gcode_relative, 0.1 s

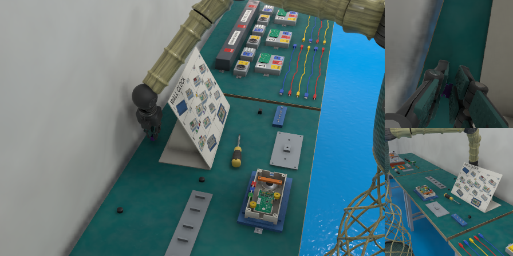R 739 -578 47, -13 -38 -92, -89 44 -6, 13. Base. Camera 840 883 1105, -14 -80 -58, -99 17 0

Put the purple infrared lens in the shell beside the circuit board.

G91 G1 X2.9 Y6.4 Z10.4 A-0.1 B0.2 C0.0 S0.0
